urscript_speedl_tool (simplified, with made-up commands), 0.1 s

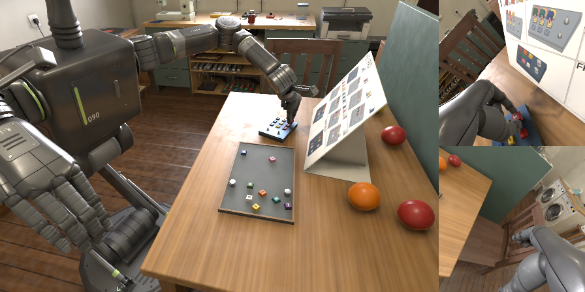R -209 271 227, 0 100 0, 87 0 -50, 96, tips 15 -12 123, 21 106 124, 4 106 125, -13 107 122, -28 104 102. L 258 518 860, 0 100 0, -57 0 -82, 4, tips 15 -33 125, 16 -59 126, 7 -44 69, -10 -41 62, -22 -40 56. Camera 560, -2 60 80, 100 4 0

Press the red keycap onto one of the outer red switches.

right: speedl(in_tool([0.000, 0.000, 0.000, 0.00, 0.00, 0.00]), a=5)
right: rq_move(0)
right: set_thumb([0.000, 0.000, 0.000])
right: set_index([0.000, 0.000, 0.000])
right: set_middle([0.000, 0.000, 0.000])
right: set_ring([0.000, 0.000, 0.000])
right: set_little([0.000, 0.000, 0.000])
left: speedl(in_tool([0.001, 0.003, 0.020, 0.02, 0.03, -0.01]), a=5)
left: rq_move(255)
left: set_thumb([0.000, 0.000, 0.000])
left: set_index([0.000, 0.000, 0.000])
left: set_middle([0.000, 0.000, 0.000])
left: set_ring([0.000, 0.000, 0.000])
left: set_little([0.000, 0.000, 0.000])
